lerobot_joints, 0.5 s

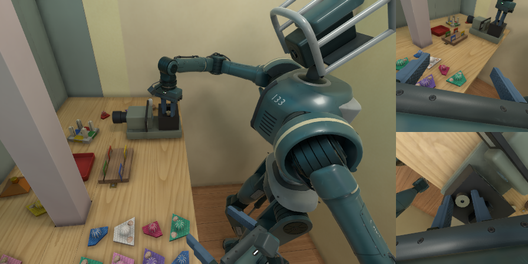R joints 85 35 -77 92 85 -100 166, 498 -157 1060, 1 -1 -100, 94 -35 1, 34. L joints -44 29 69 130 125 -75 120, 267 373 1124, 71 -65 -26, -69 -72 -9, 110. Torso joints 463. Base. Camera 301 613 1547, 6 -80 -60, -99 -13 7
{"right_j1.pos": 84.7, "right_j2.pos": 34.7, "right_j3.pos": -77.2, "right_j4.pos": 91.9, "right_j5.pos": 85.0, "right_j6.pos": -100.1, "right_j7.pos": 166.4, "right_grip.pos": 31, "left_j1.pos": -44.2, "left_j2.pos": 29.2, "left_j3.pos": 69.4, "left_j4.pos": 130.0, "left_j5.pos": 124.7, "left_j6.pos": -74.6, "left_j7.pos": 119.6, "left_grip.pos": 100, "t1.pos": 463.5, "forward.pos": 0.0, "left.pos": 0.0, "turn_left.pos": 0.0}

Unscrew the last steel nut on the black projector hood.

{"right_j1.pos": 84.5, "right_j2.pos": 34.8, "right_j3.pos": -77.3, "right_j4.pos": 91.8, "right_j5.pos": 84.8, "right_j6.pos": -99.9, "right_j7.pos": 166.3, "right_grip.pos": 15, "left_j1.pos": -44.2, "left_j2.pos": 29.2, "left_j3.pos": 69.4, "left_j4.pos": 130.0, "left_j5.pos": 124.7, "left_j6.pos": -74.6, "left_j7.pos": 119.6, "left_grip.pos": 100, "t1.pos": 463.5, "forward.pos": 0.0, "left.pos": 0.0, "turn_left.pos": 0.0}
